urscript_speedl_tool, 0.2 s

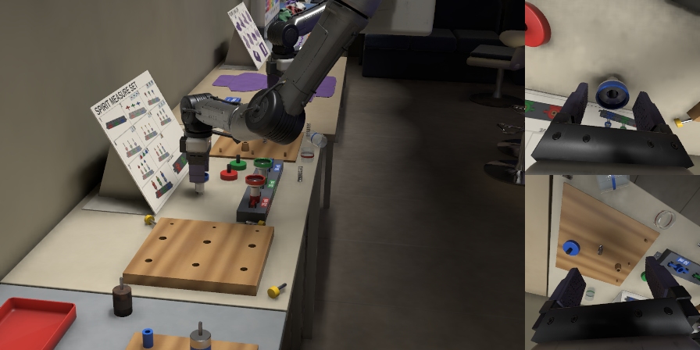R 69 514 2051, 0 100 0, 45 0 -89, 94. L -152 639 1661, 0 100 0, -6 0 -100, 71. Base. Camera 701, 1 36 93, 100 -2 0

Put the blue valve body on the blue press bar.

speedl(in_tool([0.000, 0.000, 0.000, 0.00, 0.00, 0.00]), a=5) # right
rq_move(0) # right
speedl(in_tool([0.001, 0.001, 0.059, 0.00, 0.00, 0.00]), a=5) # left
rq_move(62) # left
set_base([0.000, 0.000, 0.00])
